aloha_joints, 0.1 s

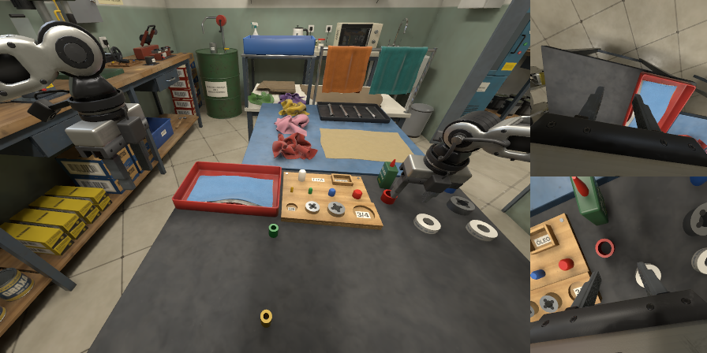R joints 109 62 -123 92 -90 64 42, 503 -379 70, 22 -4 -97, -22 -98 -1, 64. L joints 103 55 -90 102 100 -99 -48, 437 253 192, 0 -1 -100, 99 -10 0, 50. Torso joints 374. Base. Head 0 39. Camera 126 0 438, 78 0 -63, 0 -100 0
[1.803, 0.952, -1.564, 1.779, 1.751, -1.729, -0.830, 0.46, 1.906, 1.082, -2.139, 1.612, -1.575, 1.123, 0.738, 0.58, 0.374, 0.000, 0.000, 0.000, 0.000, 0.681]

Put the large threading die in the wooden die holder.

[1.804, 0.951, -1.564, 1.778, 1.752, -1.731, -0.830, 0.46, 1.914, 1.107, -2.170, 1.491, -1.511, 1.123, 0.601, 0.62, 0.373, 0.000, 0.000, 0.000, 0.002, 0.681]
